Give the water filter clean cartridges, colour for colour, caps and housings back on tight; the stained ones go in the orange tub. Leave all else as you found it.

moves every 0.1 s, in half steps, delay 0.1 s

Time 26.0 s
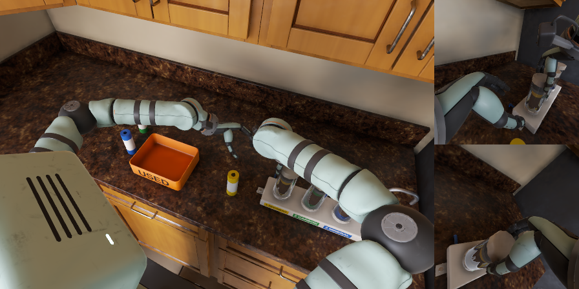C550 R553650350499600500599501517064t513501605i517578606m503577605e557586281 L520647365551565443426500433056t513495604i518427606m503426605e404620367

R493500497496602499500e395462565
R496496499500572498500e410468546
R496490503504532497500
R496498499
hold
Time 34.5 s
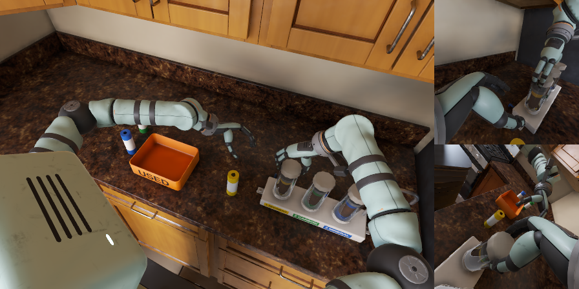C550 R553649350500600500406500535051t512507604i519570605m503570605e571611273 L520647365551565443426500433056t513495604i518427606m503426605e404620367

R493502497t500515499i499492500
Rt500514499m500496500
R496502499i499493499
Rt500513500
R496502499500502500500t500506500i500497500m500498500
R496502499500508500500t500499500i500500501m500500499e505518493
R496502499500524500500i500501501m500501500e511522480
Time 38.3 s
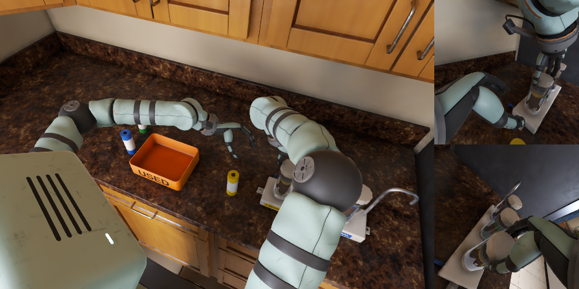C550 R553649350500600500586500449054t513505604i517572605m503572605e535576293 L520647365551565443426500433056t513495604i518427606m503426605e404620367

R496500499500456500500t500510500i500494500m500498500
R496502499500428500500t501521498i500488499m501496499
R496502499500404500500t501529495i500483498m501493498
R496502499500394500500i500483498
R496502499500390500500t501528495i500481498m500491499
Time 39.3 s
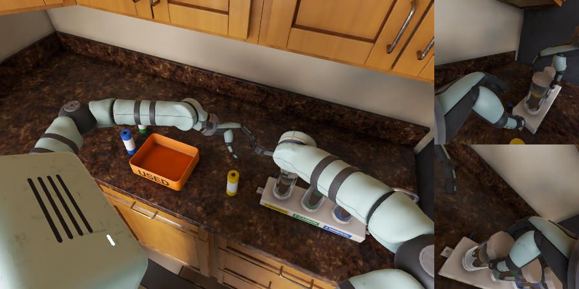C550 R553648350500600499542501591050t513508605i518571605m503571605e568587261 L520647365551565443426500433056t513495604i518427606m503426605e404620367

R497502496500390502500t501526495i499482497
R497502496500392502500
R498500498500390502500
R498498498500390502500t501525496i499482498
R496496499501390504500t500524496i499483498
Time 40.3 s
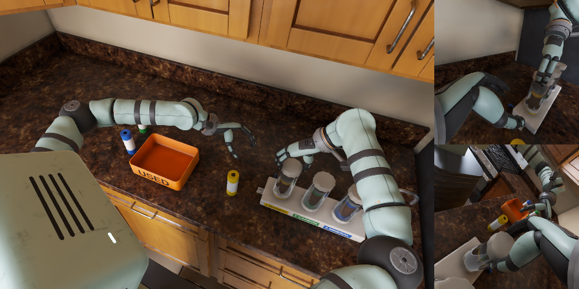C550 R553647350500600500402500517050t513508605i518571605m503571605e569613277 L521647365551565443426500433056t513495604i518427606m503426605e404620368

hold
hold
R494482499500502500500t502525496i500483498m500491499e498508502
R494458499500508500500t502527495i500482498e498506502
R493432497500520500500e501494496
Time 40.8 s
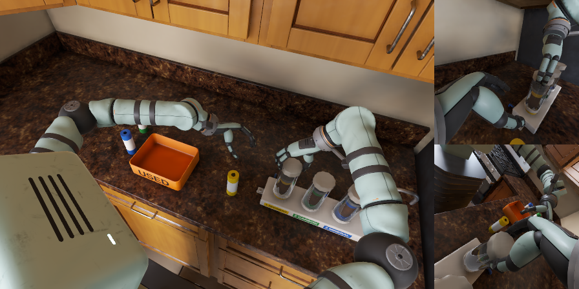C550 R553646349500600500401500516050t512508605i518571605m504571605e568613278 L521647365551565443426500433056t513495604i518427606m503426605e403620367

R495412497500534500500i499481497e504474487
R495406497500538500500
R496410499500538500500
R495428497500530500500
R493444493500524500500
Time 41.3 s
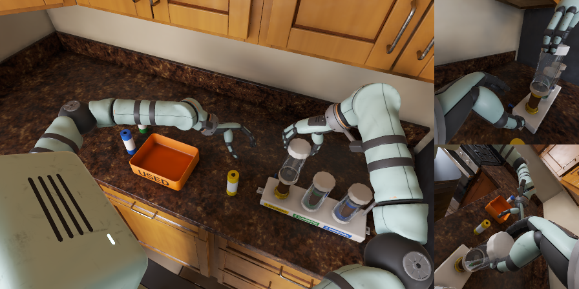C550 R553621349500600500411500546050t512508605i518570605m503571605e568603274 L520647365551565443426500433056t513495604i518427606m503426605e403620367

R492456475500522500500
R489466457500522500500
R487484441500524500500
R486510433498530500500
R486542433498538500500
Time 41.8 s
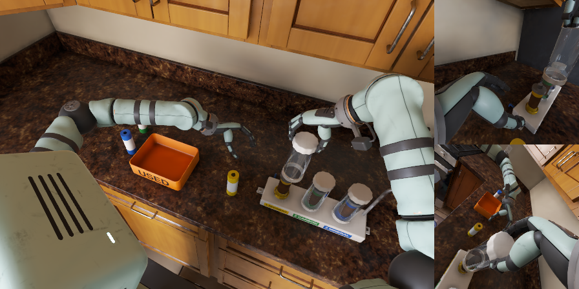C550 R552612341500600500422500563050t512508605i518570605m503571605e572599264 L520647365551565443426500433056t513495604i518427606m503426605e403620367

R484570438498546500500
R486596449498556500500
R490612461498562500500
R492616473498558502500
R493610483500552502500t503527495
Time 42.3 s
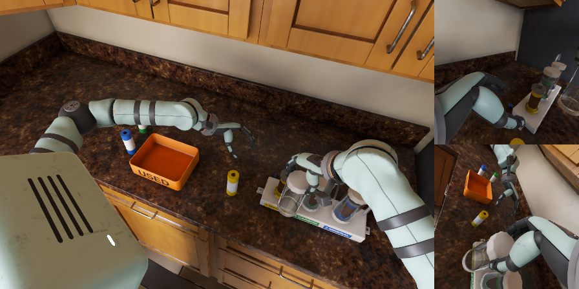C550 R549633326500600500460500592050t512508605i518570605m503571605e577603238 L520647365551565443426500433056t513495604i518427606m503426605e403620367

R495594491500540500500
R493576497500526500500e502516490
R494558499500516500500e501512496
R496538499
R496518499
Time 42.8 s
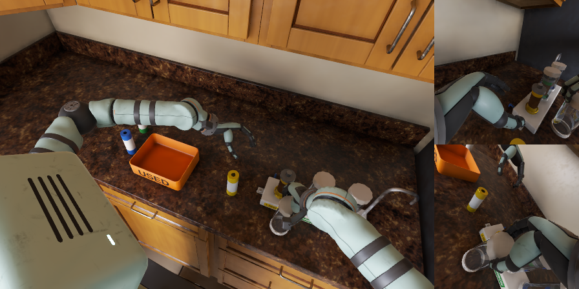C550 R549657324498600500492500600050t513508605i518570605m503571605e578607233 L520647365551565443426500433056t513495604i518427606m503426605e403620367

hold
hold
hold
R494504501t502521497i499486498m500493499
Rt500507500i500495500m500498500
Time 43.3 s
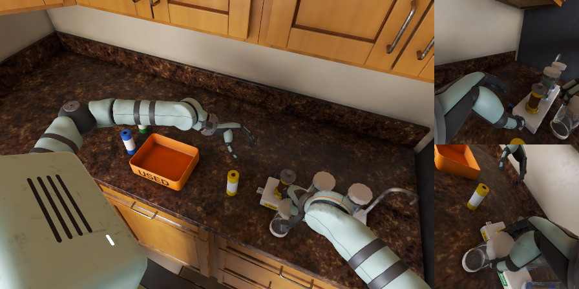C550 R549659324498600500493499600050t513508605i518570605m503571605e578608233 L520647365551565443426500433056t513495604i518427606m503426605e403620367

Rt500499500i500501500m500501500
Rt500499500i500501500m500502500
Rt500499500i500502500m500502500
Rt500498500i500502500m500503500
Rt500494500i500506500m500505500
Rt500494500i500507500m500505500
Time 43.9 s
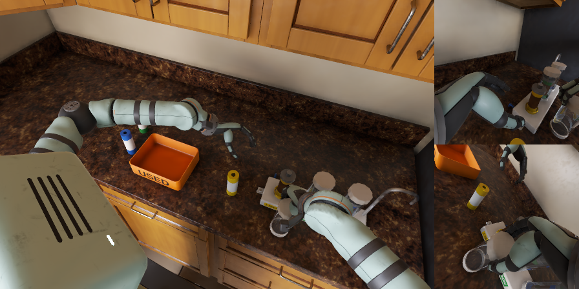C550 R549659324498600500493500600056t513504605i518573605m503574606e578608234 L520647365551565443426500433056t513495604i518427606m503426605e404620367

Rt500496500i500504500
hold
R496498499t499501500
R496482499500502500500
R494466501500504500500
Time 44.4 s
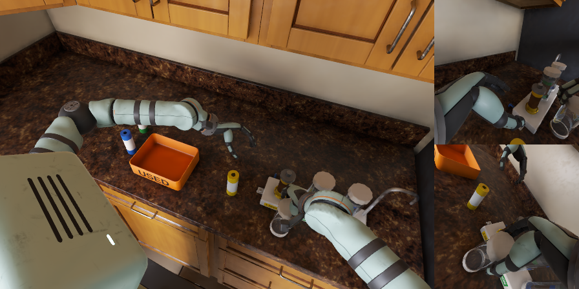C550 R549658324498600500493500600066t513500605i518578605m503578606e578608234 L520647365551565443426500433056t513495604i518427606m503426605e403620367

R495458507500508498500
R497456519498512498500
R501460544498522500500
R504468568500530498500
R507482584500534498500
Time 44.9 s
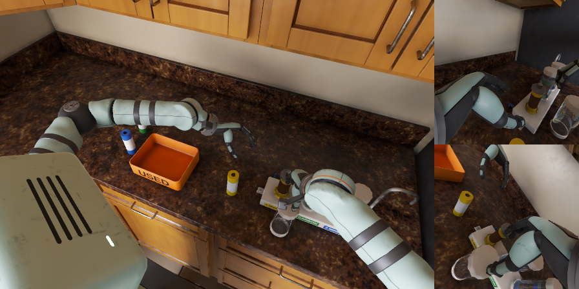C550 R550647331499600500507501600065t512500605i518578605m503578606e578605239 L520647365551565443426500433056t513495604i518427606m503426605e403620367

R507496588500536498500
R507510572502530498500
R504524552502522498500
R500536526502518498500
R497546509502514498500
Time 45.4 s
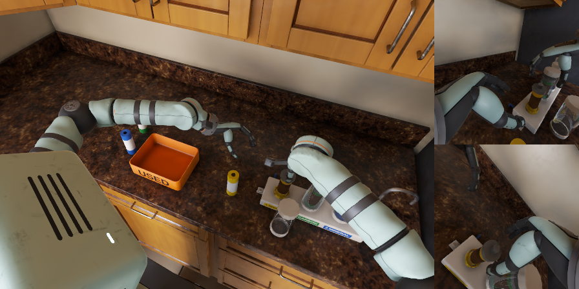C550 R552649350499600499533501594065t512500605i518578605m503578606e575607260 L520647365551565443426500433056t513495604i518427606m503426605e404620367

R496546501500508500500
R496540499
R496524499
hold
hold
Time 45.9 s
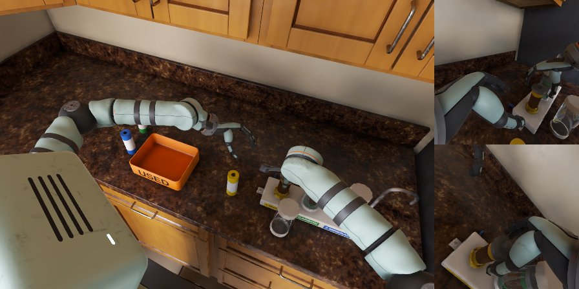C550 R553658350500600499538501592065t512500605i518578605m503578606e575611262 L520647365551565443426500433056t513495604i518427606m503426605e404620367

hold
hold
hold
R498500498
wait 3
Rt500504500i500495500m500495500
hold
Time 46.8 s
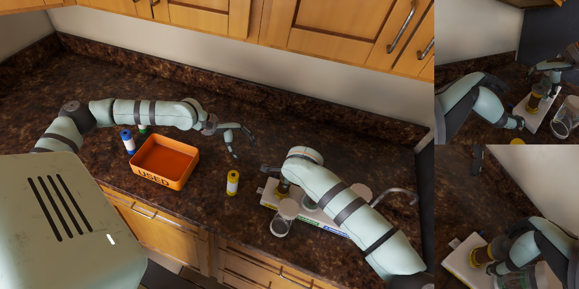C550 R553658350500600499538501593065t512500605i518578605m503578606e575611262 L520647365551565443426500433056t513495604i518427606m503426605e404620367

Rt500504500i500495500
Rt500504500i500495500m500495500
Rt500504500i500495500m500495500
Rt500504500i500495500m500495500
Rt500504500i500495500m500495500
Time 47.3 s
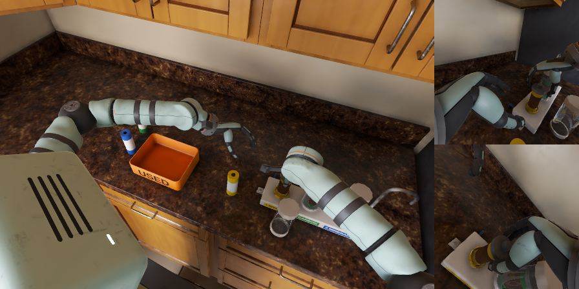C550 R553658350500600499538501593051t513506605i518570605m503570606e575611262 L520647365551565443426500433056t513495604i518427606m503426605e404620367

Rt500504500i500495500m500495500
Rt500504500i500495500m500494500
Rt500504500i500495500m500494500
Rt500504500i500495500m500494500
Rt500505499i500497499m500498499
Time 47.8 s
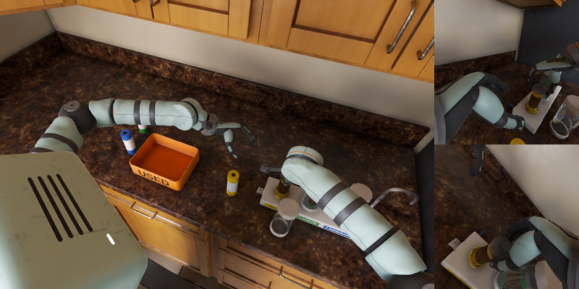C550 R553658350500600499538501593040t513510605i518563606m503563606e575611262 L520647365551565443426500433056t513495604i518427606m503426605e404620367

Rt501515497i499492498m500496498
Rt502525495i499487497m500494498
R496492499t502527494i499485496m501492497
R496474499t501524496i500485497m501490498 L496500499500502498500
R490454500500498500500t501518497i500487498m501492498
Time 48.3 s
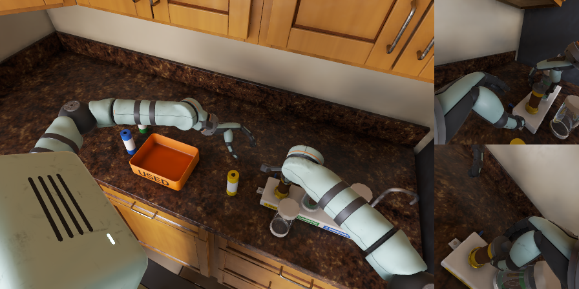C550 R553655350500600499538501593037t513513604i518563605m503563605e575610262 L520647365551564443425500434056t513495604i518427606m503426605e403620367

R482436501502494498500
R464432503500490498500t501521495i499486497m500491497
R440434507500486500500t502524494i499485496m500490497
R427446511500486500500t502527493i499483495
R425462511500488500500e487478520
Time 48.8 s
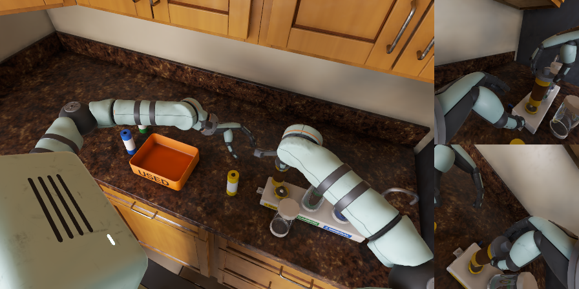C550 R544640351500600500530500595037t513512604i518562605m503562605e573604265 L520647365551564443425500434056t513495604i518427606m503426605e403621367

R432474508500490500500
R446482506500494500500
R466490503500496500500
R484498500
R494500499
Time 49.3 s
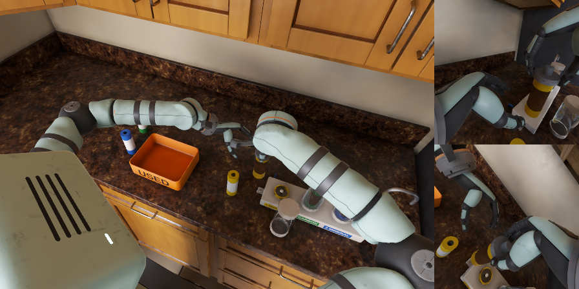C550 R531634353501600500523500597037t512513604i519562605m503562605e568598272 L520647365551564443425500434056t513495604i518427606m503426605e404620367

hold
hold
hold
L508502487t500496500i499504499m500505500
L522504470
L532504459t500498500i500499500m500501500
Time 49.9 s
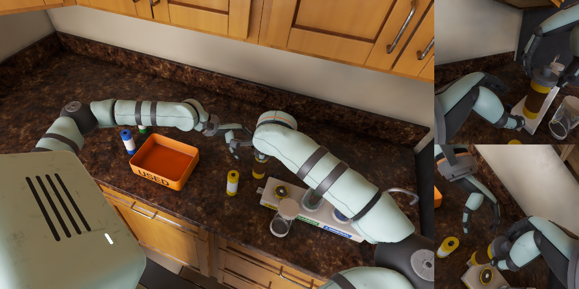C550 R531634353501600500523500597037t512513604i519562605m503562605e568598272 L522647363551564443425500434052t513493604i518429605m503428605e404620367

L537506454t500491500i500503500m500502500e565478490
L532504457t500499500i500501500e561480489
L520504469i500502500e553494490
L508502485500498500500
hold
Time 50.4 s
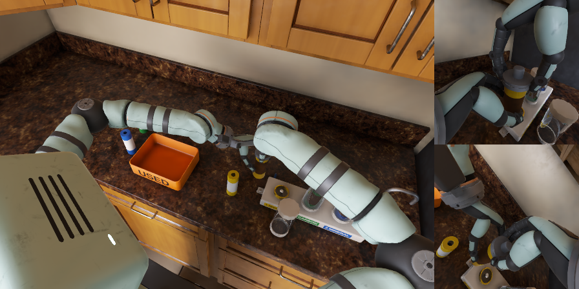C550 R531634353501600500523500597037t512513604i519562605m503562605e568598273 L531648353551564443425500433047t513490604i518431605m503431605e414616366

hold
hold
Rt503530492i498481495m501488497 L495500497t500497500i500503500m500503500
Rt504532490i498480494m501488496 Lt500495500i500505500m500505500
Rt504533490 Li500505500
Ri499479494m500488496 Lt500495500i500505500m500505500
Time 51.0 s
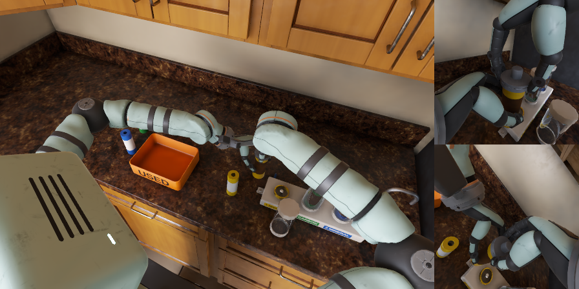C550 R531634353501600500523500597037t513513604i518562605m504562605e568598272 L531648353551564443426500433043t513489604i518433605m503433605e414616366

Lt500496500i500505500m500505500
Rt502533490 Lt500496500i500505500m500505500
Lt500497500i500505500m500505500
Lt500496500i500505500m500505500
Lt500501500i500499500m500505500
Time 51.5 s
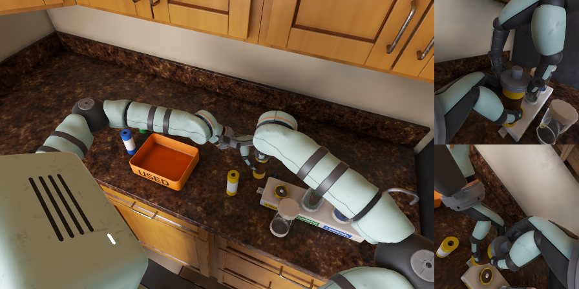C550 R531634353501600500523500597036t514513605i517562605m503562605e568598272 L531648353551564443426500433031t513484604i518440605m503440605e414616366

Lt500494499i500504499m500501499
Lt501481496i500512497m500504498
Lt503470490i499519494m500508497
Lt503469488i499520493m501510496
R496498499 Lt503469488i499521492m501512496
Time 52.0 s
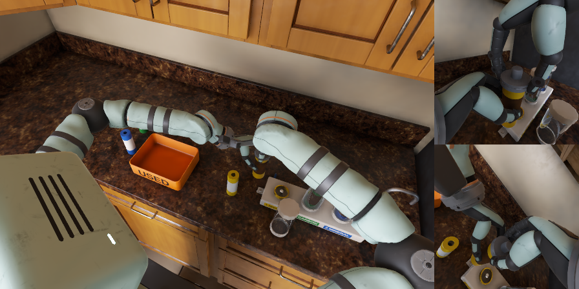C550 R531634353501600500523500597036t514513605i517562605m503562605e568598272 L531648353551564443426500433027t513481604i518442605m503442605e414616366

R496494499t501532490
R496490499
R496488499 Li498521493
R496484499
R496482499
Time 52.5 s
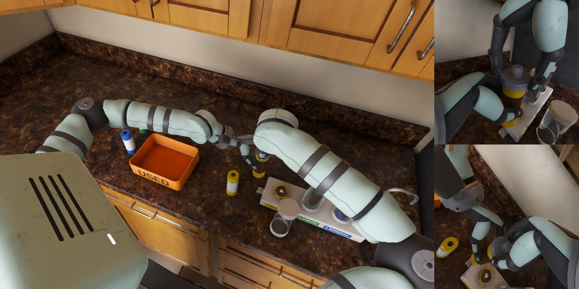C550 R531633353500600500523500597036t513513604i517562605m503562605e568598272 L531648353551564443426500433026t514481604i519442605m504442605e414616366

R494480499
R494484499
R496492499
hold
hold
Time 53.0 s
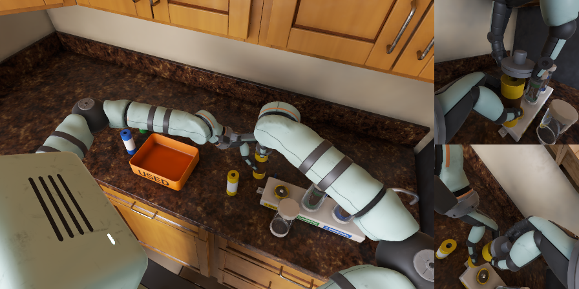C550 R531629353501600500523500597036t512513604i517562605m503562605e567595272 L531648353551564443426500433026t514481604i518442605m504442605e414616366

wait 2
R490498500500500502500t501531491i500479494 L479504507500498500500
R484498500501498504500t501530491i500480494 L461506520500496500500t501472490i499519494m500511497
R474522504501494506500t501529492i500481495m501489497 L446508543500490500500i499518494m500510497
R466556505503492510500t502528493i500482495 L439510562500486502500t501473491
R458584506504488516500 L436512583502482502500t501474491
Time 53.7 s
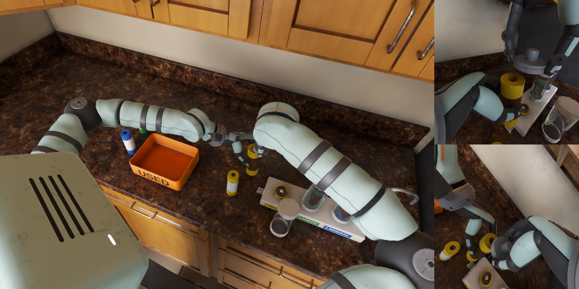C550 R528630353498600500521500598037t511513604i518562605m503562605e567597273 L525649358553564445428500430026t513481604i518442605m503442605e407616367

R455600507505484521500t502527493i499483495 L434512595502478502500i499517494
R456598507503486522500 L429514594500476502500
R462584504503488518500 L424516586500476502500
R468566503502490512500 L419516569500478502500e461494496
R476546502501494508500t504527494 L416516543500478502500t502475492
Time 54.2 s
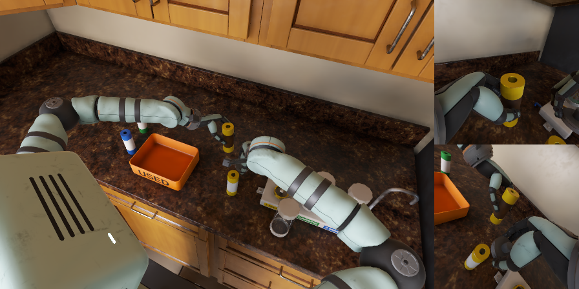C550 R517654356481598502509500600037t510513604i518561605m503563606e570614275 L507653383562566457444499417026t513481604i519443605m503442605e391617367

R486526500 L411516514500480502500
L407518488500480502500
Rt504527493i500484496m500490497 L403520460500480502500i498516495
L404520442500480502500
L420520439500484502500
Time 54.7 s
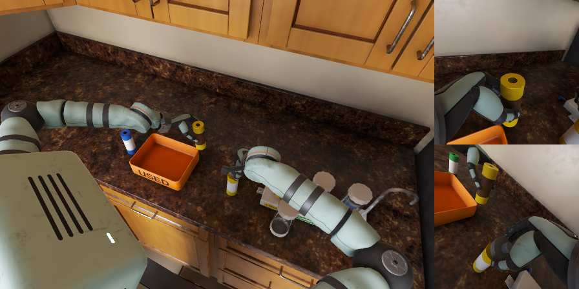C550 R515660356477597502507499600037t511512605i518561605m503562606e570619276 L483657385568567471462499408026t512481604i518443605m503442605e369617361

L437520445500488502500m501509497
L455520458500492500500
L471520472500496500500
L484514486
hold
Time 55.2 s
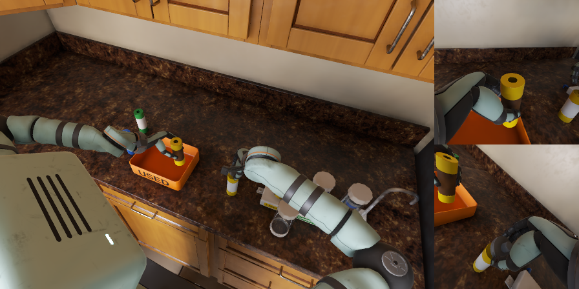C550 R515660356477597502507499600037t512512604i519561605m503562606e570619276 L468662373570568479472499404026t512481604i517442605m503442605e355620354

L496502499498500500500
hold
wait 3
L496502501
hold
L496502501
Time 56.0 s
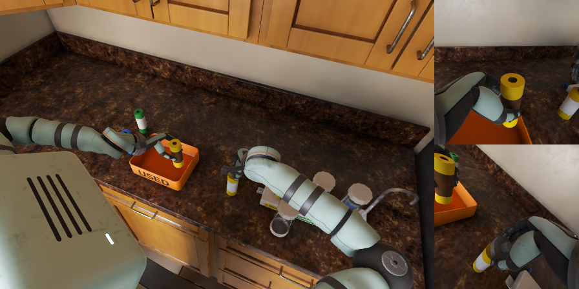C550 R515660356477597502507499600037t512512604i519561605m503562606e569619276 L467663373570568479472498404026t512481604i517442605m503442605e355620354

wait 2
R494512499 L496510499
R494522501 L498518498502500502500
R494520501 L498520498
R494516499 L498524498500500502500
R492510499t504527493 L496534499
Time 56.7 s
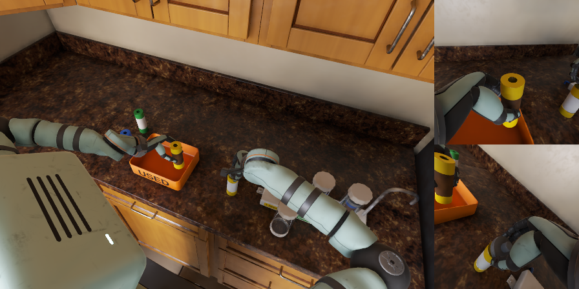C550 R514663356477597502507499600037t512512604i519561605m503562606e569621276 L467665373569569479472499404026t512481604i517442605m503442605e355622354

R492504499 L496544499
R490500500 L496548499
R488500500500500498500 L496546501e524530513
R488504500500500486500 L496536501
R490506500498500472500 L496526499
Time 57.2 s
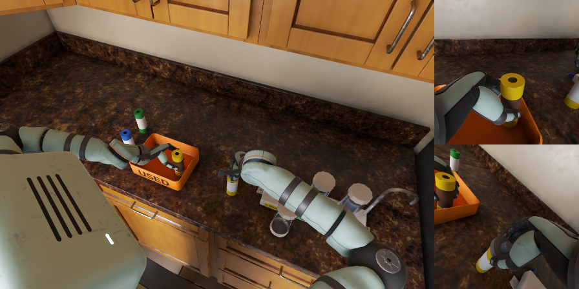C550 R513665356477597502507499600037t514513605i519562605m503562606e569622277 L468676372569569479472499404026t512481604i517442605m503442605e356629354

R488506500497500466500 L496514499
R490506500497500468500
R494508499499500480500 L496504501
R498508498
hold
